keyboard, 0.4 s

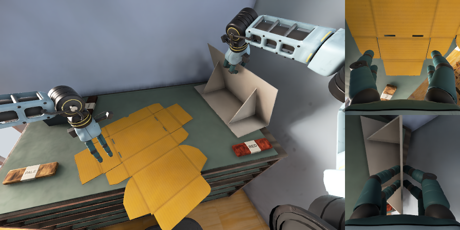R 281 317 570, 33 85 42, 80 -48 34, 0, tips 19 -9 130, 19 7 131, -19 7 131, -19 -9 131. L -283 472 276, 0 100 0, 59 0 -81, 112, tips 19 66 131, 19 -66 131, -19 -66 131, -19 66 131. Base. Head -12 48. Camera 1365, 0 74 67, 100 0 0

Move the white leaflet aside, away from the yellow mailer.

R> z26 thumb 0 -13 0 index 0 13 1 middle 0 13 0 ring 0 -12 -1
